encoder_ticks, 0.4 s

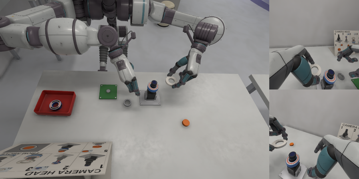R joints 138 31 -88 121 -120 69 -80, 669 139 153, 4 41 -91, 99 10 9, 43, tips 21 15 153, 21 101 155, 9 55 92. L joints 75 79 -17 124 87 -64 58, 653 317 182, 8 -55 -83, -99 -10 -3, 30, tips 21 -23 153, 22 -93 155, 9 -56 79. Torso joints 274. Camera 1071 64 720, -56 10 -83, 6 100 8
3620,2397,1044,3428,679,2829,1137,43,21,15,153,21,101,155,9,55,92,2900,2952,1860,3463,3032,1316,2706,30,21,-23,153,22,-93,155,9,-56,79,274

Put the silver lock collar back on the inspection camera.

3629,2422,996,3402,724,2772,912,43,21,15,153,21,101,155,9,55,92,2914,2938,1854,3498,3007,1299,2750,16,23,-40,150,24,-75,152,9,-55,79,274
